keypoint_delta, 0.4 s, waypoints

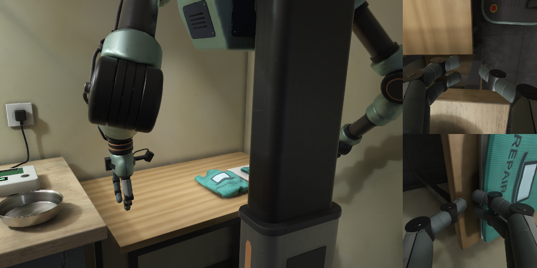R 401 482 1167, -30 82 49, -43 -57 70, 7, tips 0 -13 146, 12 12 146, -12 12 146. L -199 378 781, -1 99 15, 44 14 -89, 22, tips 0 20 145, 12 -19 147, -12 -19 146. Base. Camera 520, 0 24 97, 100 -1 0

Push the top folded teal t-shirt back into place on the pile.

R492500515501503497497497504t500500500i500500500m500500500 L500500500502501496498499504t500500500i500499500m500500500 B500500500
